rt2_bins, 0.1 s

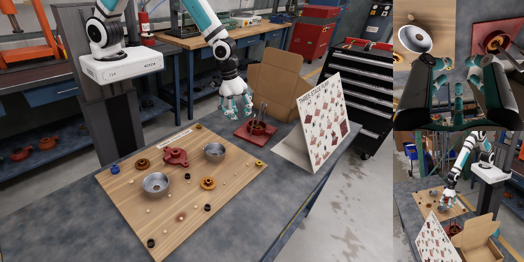R 616 241 174, 29 13 -95, 73 61 31, 53, tips 0 -34 146, 33 -11 146, 20 28 146, -20 28 146, -33 -11 146. Base. Camera 1030 -377 609, -59 56 -59, 68 73 1

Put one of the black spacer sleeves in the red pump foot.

0 127 111 122 127 126 126 170 128 128 128 128 128 128 128 128 128 128 128 128 128 128 128 128 128 128
